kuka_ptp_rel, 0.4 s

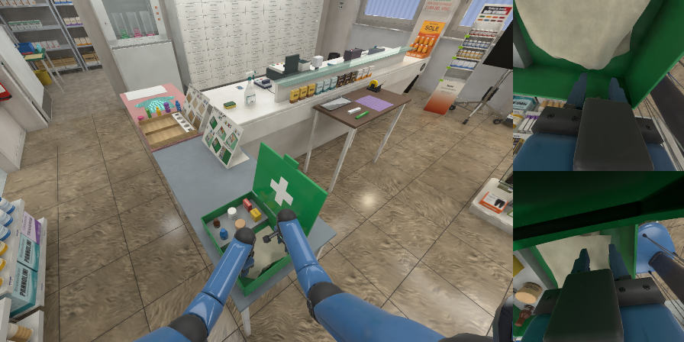R joints -7 22 60 -4 -81 67, 563 -169 856, 3 -6 -100, -86 -51 0, 38. L joints -28 17 68 -4 -92 -31, 468 32 860, -7 12 -99, -86 -51 0, 42. Torso joints 816. Base. Camera 113 -6 1748, 73 -6 -68, -8 -100 0

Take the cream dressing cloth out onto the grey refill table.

R: PTP_REL {A1 -0.33, A2 3.89, A3 -14.63, A4 -1.16, A5 10.86, A6 1.11}
L: PTP_REL {A1 -0.10, A2 2.93, A3 -12.54, A4 -0.80, A5 8.25, A6 0.99}
